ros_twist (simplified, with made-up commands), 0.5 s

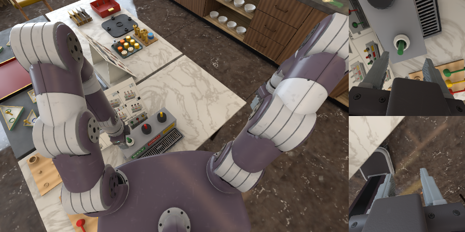R 332 -457 1069, -1 0 -100, 1 -100 0, 48. L 284 181 996, 0 0 -100, -100 -5 0, 64. Base. Camera 6 -11 1701, 46 -7 -89, -15 -99 0

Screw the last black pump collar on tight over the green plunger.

right_twist: {linear: {x: -0.001, y: 0.001, z: 0.000}, angular: {x: 0.00, y: 0.00, z: 0.00}}
right_gripper: {position: 0.048}
left_twist: {linear: {x: -0.126, y: 0.166, z: -0.064}, angular: {x: 0.00, y: 0.00, z: 1.66}}
left_gripper: {position: 0.064}
cmd_vel: {linear: {x: 0.000, y: 0.000}, angular: {z: 0.000}}
